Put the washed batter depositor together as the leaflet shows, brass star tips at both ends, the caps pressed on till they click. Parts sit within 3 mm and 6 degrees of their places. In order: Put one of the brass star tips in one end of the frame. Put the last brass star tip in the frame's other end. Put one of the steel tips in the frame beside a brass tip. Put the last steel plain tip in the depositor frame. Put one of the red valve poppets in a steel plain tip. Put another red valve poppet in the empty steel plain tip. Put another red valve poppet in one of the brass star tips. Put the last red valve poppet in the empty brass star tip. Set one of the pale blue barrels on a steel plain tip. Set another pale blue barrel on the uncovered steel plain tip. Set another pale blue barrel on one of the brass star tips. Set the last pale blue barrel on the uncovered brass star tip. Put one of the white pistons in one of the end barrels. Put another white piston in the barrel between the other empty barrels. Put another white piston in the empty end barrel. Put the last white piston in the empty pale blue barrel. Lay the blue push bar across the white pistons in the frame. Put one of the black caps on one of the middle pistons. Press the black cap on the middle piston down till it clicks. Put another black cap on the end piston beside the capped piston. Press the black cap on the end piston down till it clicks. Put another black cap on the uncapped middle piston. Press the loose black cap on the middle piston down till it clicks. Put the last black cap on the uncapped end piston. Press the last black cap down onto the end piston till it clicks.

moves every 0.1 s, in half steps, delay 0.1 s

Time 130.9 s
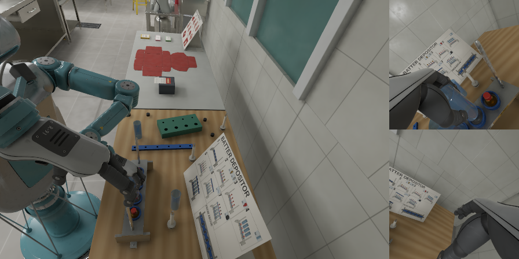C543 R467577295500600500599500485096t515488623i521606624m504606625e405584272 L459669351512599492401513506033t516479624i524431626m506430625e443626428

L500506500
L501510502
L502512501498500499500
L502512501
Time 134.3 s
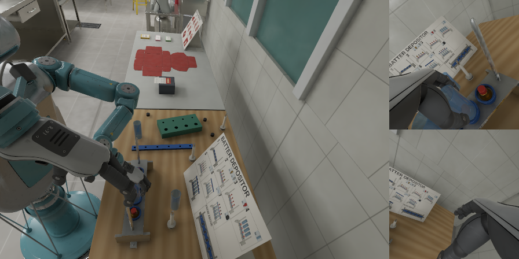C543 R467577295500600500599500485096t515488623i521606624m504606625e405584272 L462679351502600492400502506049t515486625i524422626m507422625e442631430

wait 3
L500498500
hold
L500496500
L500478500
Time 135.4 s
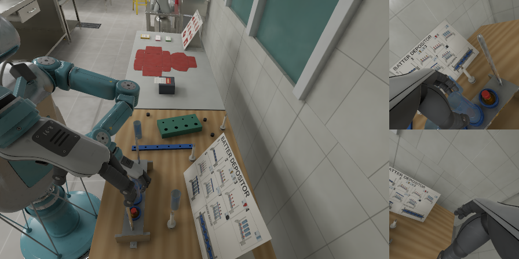C543 R467577295500600500599500485096t515488623i521606624m504606625e405584272 L462670351502600491400502506050t515486624i524421625m507421625e443626430

L519428547501516502500
L528442571502524501500
L534452586502530499500
L536464592502534499500e480482615
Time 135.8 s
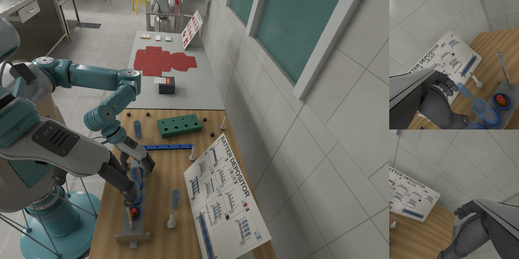C543 R467577295500600500599500485096t515488623i521606624m504606625e405584272 L465655360501600492401502516055t515488625i524418625m507418625e444618441

L533472590502536501500e472486609
L528482588502536501500e464494603
L521488583500538500500
L512496580502538499500
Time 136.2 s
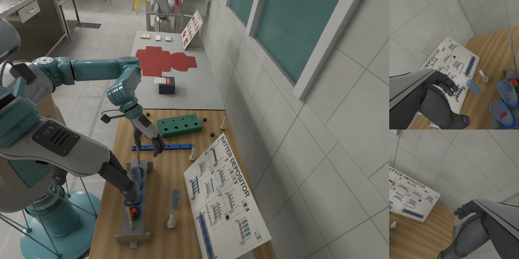C543 R467577295500600500599500485096t515488623i521606624m504606625e405584272 L472648379499600493409502541055t515488625i524418625m507418625e438615463

L503502578502538499500
L495510574502538499500
L488514570502536499500
L481518565502536499500
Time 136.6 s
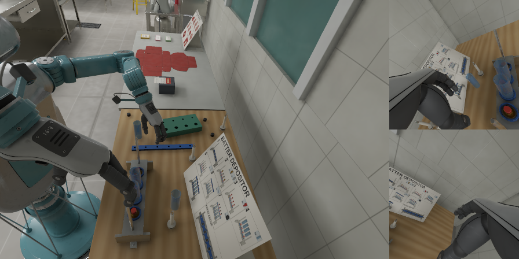C543 R467577295500600500599500485096t515488623i521606624m504606625e405585272 L473649395498600495423502564055t515488625i524418625m507418625e429617480

L475522561502538499500
L470526558502538499500
L467528555502538499500
L464530551502538499500
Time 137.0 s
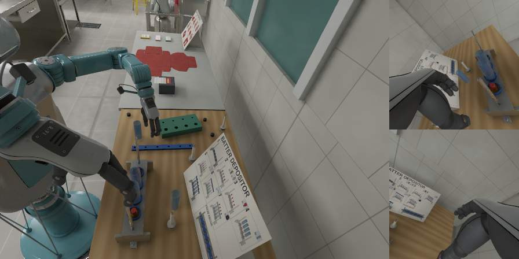C543 R467577295500600500599500485096t515488623i521606624m504606625e405584272 L468653409498600497443502582055t515488625i524418625m507418625e419619490

L461534548502538499500
L461534548502538499500
L462534550502538499500
L460534552502538499500
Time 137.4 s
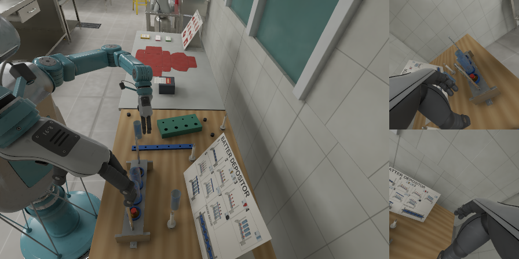C543 R467577295500600500599500485096t515488623i521606624m504606625e405584272 L460660419498600498468501595055t515488625i524418625m507418625e409620497

L461536554502538499500
L463536560501538498500
L462538566499538498500
L464538574500538500500
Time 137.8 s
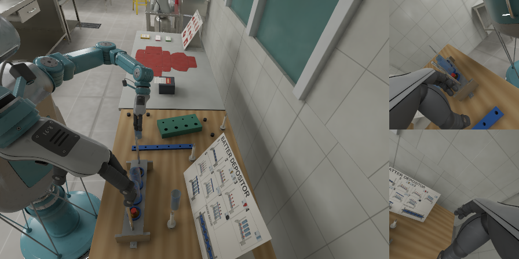C543 R467577295500600500599500485096t515488623i521606624m504606625e405584272 L452667431499600500495500600055t515488625i524418625m507418625e401619502

L467540582502536499500
L475534575501528498500
L483524561500518500500
L491514536500510500500
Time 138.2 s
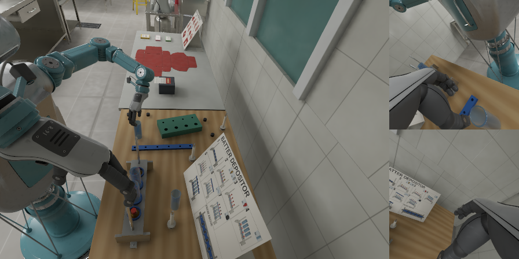C543 R467577295500600500599500485096t515488623i521606624m504606625e405584272 L445675447500600500519500598055t515488625i524418625m507418625e393617505

hold
L501502502502500499500
hold
hold
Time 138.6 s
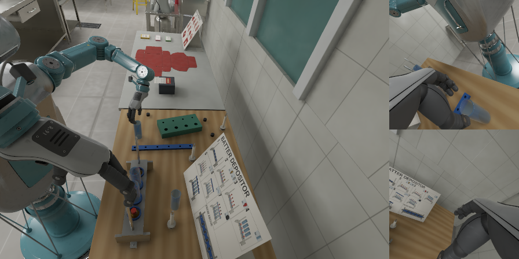C543 R467577295500600500599500485096t515488623i521606624m504606625e405584272 L444677451500600500523500597055t515488625i524418625m507418625e391617506

L500518500
L500540500
L500556500
L500560500
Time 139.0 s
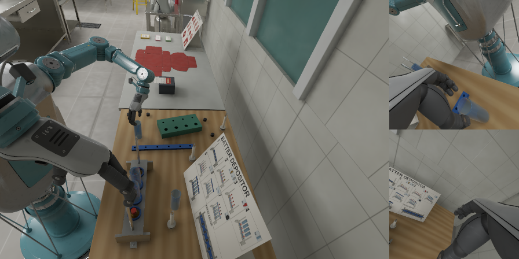C543 R467577295500600500599500485096t515488623i521606624m504606625e405584272 L444681451500600500523500597055t515488625i524418625m507418625e392618506

L500562500
L500560500t500497500i500503500m500502500
L500542500t500494500i500505500m500505500
L500524500
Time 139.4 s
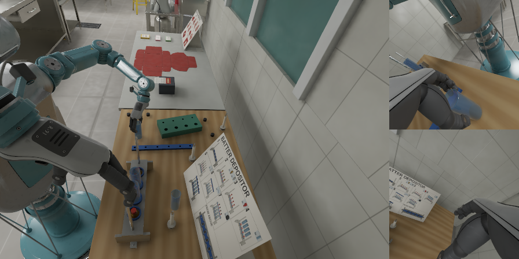C543 R467577295500600500599500485096t515488623i521606624m504606625e405584272 L444693451500600500523500597054t515488625i524418625m507418625e394622505

L500508500t500495500i500505500m500505500
Lt500496500i500505500m500505500
Lt500496500
L500500500t500496500i500504500m500504500
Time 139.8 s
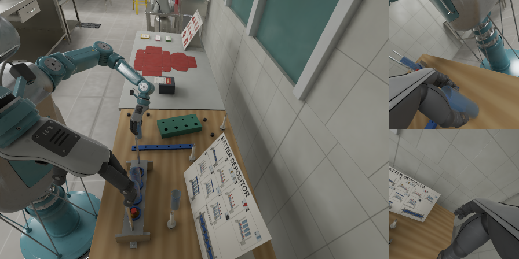C543 R467577295500600500599500485096t515488623i521606624m504606625e405584272 L444696451500600500523500597042t516482625i524425625m507425625e395623504

Lt499496500i500504501m500504501
Lt499496499i500504500m500504500
Lt500499500i499500500m500501500
L500498500t501495499i499501499m500501499
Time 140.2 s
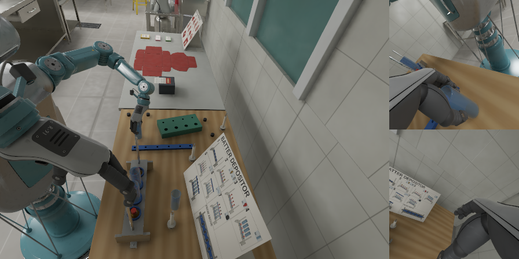C543 R467577295500600500599500485096t515488623i521606624m504606625e405584272 L444696451500600500523500597035t515479625i524429626m506429626e395623504

L500488500t501490498i499503499m500503498
L500478500t501487497i499505499m500505498
L500470500
L500468500i500506499m500506499
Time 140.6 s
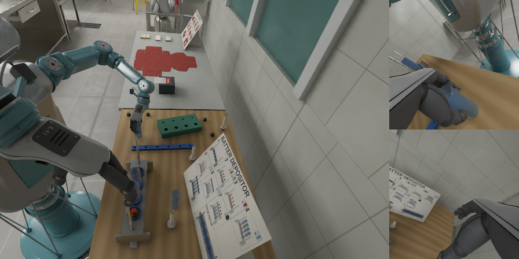C543 R467577295500600500599500485096t515488623i521606624m504606625e405584272 L444694451500600500523500597034t515477624i524428625m506429625e394622505

L500478500
hold
L500498500i499506499
hold
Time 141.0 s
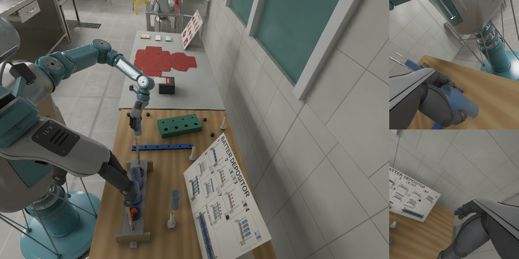C543 R467577295500600500599500485096t515488623i521606624m504606625e405584272 L444690451500600500523500597033t516477624i524429625m507429625e393620505

L500500500
L506496490
L515486473e521502492
L530474450500498500500
L543466430500496500500
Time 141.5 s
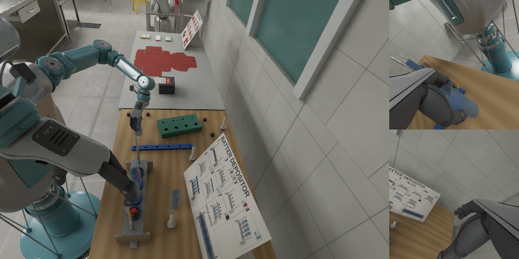C543 R467577295500600500599500485096t515488623i521606624m504606625e405584272 L445689449500600500523500597033t515477624i524429625m507429625e395621504

L549464416500494500500
L554460410498492501500
L554460410498490501500
L554460408498486499500
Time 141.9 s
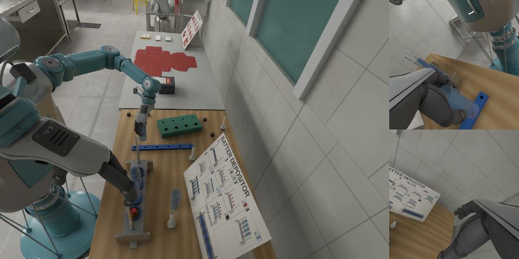C543 R467577295500600500599500485096t515488623i521606624m504606625e405584272 L455681432500600500519500598033t515477624i524429625m507429625e407625498

L554462408498482499500
L554462410498480499500e562496446
L552462411498478499500e557490445
L552462409498474499500e554490441
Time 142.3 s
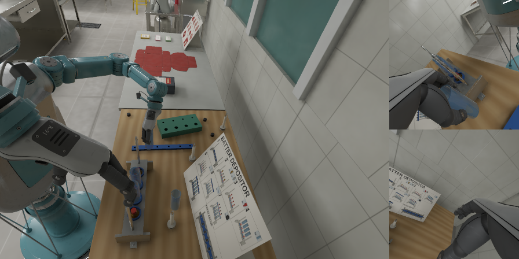C543 R467577295500600500599500485096t515488623i521606624m504606625e405584272 L466673413499600499507502600033t515477624i524429625m507429625e421626487

L549464408498470499500e550490441
L549466406496468499500e546488440
L544468405496466499500
L539470406495464497500
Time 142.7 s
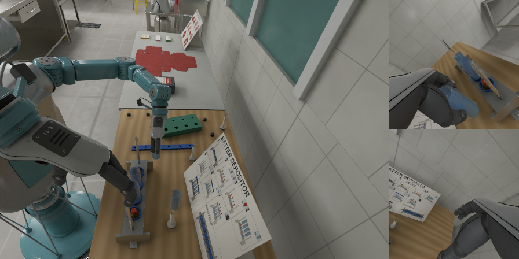C543 R467577295500600500599500485096t515488623i521606624m504606625e406585272 L477665394500600497487503599033t515477624i524429625m507429625e432624474

L531474409495462497500
L525478410495462497500
L519484412497462497500
L512486414497462497500
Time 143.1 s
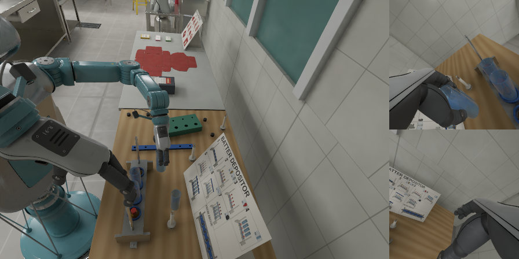C543 R467577295500600500599500485096t515488623i521606624m504606625e405584272 L484660374502600494461506592033t515477624i524429625m507429625e439621461

L502492416497462497500e517484435
L492498417497462497500e515486434
L480508418497462497500e512494430
L470514421497462497500
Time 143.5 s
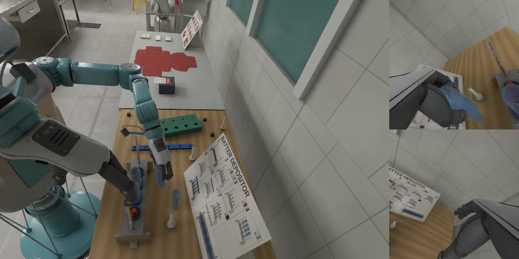C543 R467577295500600500599500485096t515488623i521606624m504606625e405584272 L485658356505600494438508578033t515477624i524429625m507429625e443617447

L458518424496460495500
L445526428496460495500
L434530441497464497500
L429534461497468497500
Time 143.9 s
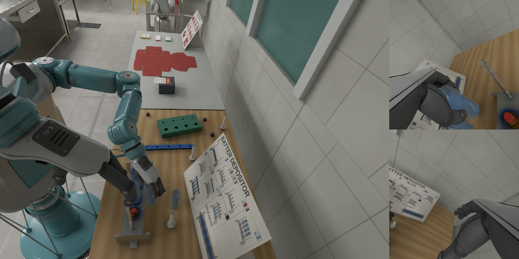C543 R467577295500600500599500485096t515488623i521606624m504606625e405584272 L477662340510599494419512557033t515477624i524429625m507429625e444619431

L432536486499474498500
L441530506499482498500e496514485
L460522513500490500500
L482510509
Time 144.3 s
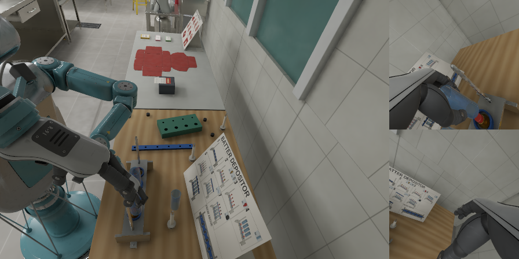C543 R467577295500600500599500485096t515488623i521606624m504606625e405584272 L463668336513599494410514541033t515477624i524429625m507429625e443624422

hold
hold
hold
hold
L502504499t501490499m499507498
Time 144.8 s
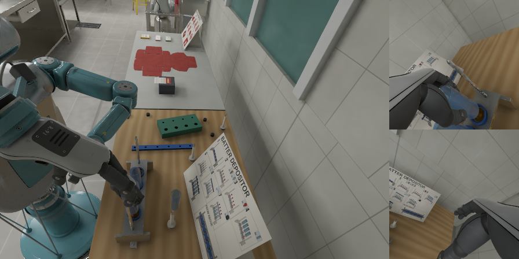C543 R467577295500600500599500485096t515488623i521606624m504606625e405585272 L461670337512599495409514539033t515477624i524429625m507429625e443624423

L502508499
L500512500
L500512500499500498500
L500512500
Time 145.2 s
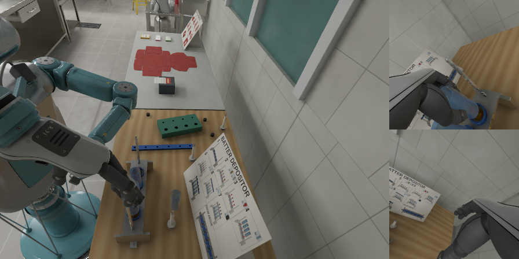C543 R467577295500600500599500485096t515488623i521606624m504606625e405585272 L461671337513599495409514539033t516478625i524429625m506430625e443625423

L500512500
L502512499502500499500
L502512499
L502512499
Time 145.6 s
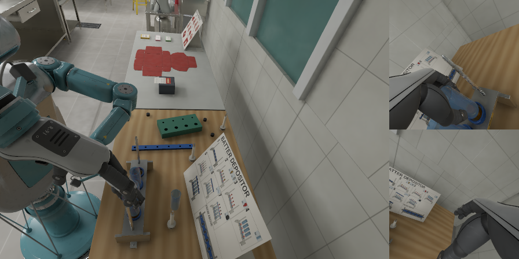C543 R467577295500600500599500485096t515488623i521606624m504606625e405585272 L462674337513599495409514539033t516478625i524429625m506430625e442626422

L500512500
L498510501
L496508501
L496504501501500502500
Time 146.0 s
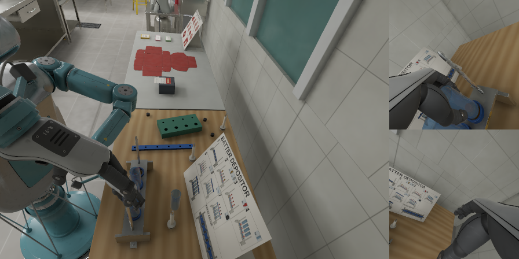C543 R467577295500600500599500485096t515488623i521606624m504606625e405585272 L461676337513599495409514539033t516478625i524429625m506430625e442628422

L504504499503500510500
L509504495506500515500
L511506495506500513500t500488497m500505498
L509506495505500509500
